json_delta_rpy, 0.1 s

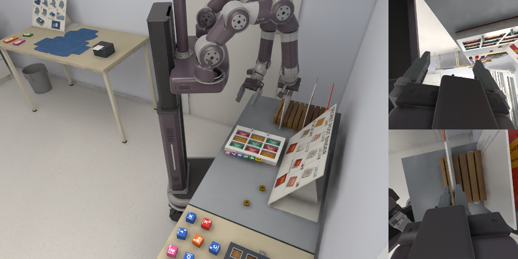R 456 -30 182, 22 46 -86, 91 -42 1, 13. L 248 -11 117, -44 -63 -65, 65 -71 25, 94. Base. Camera 56 -1239 1016, -5 75 -66, 100 3 -5

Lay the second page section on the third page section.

{}
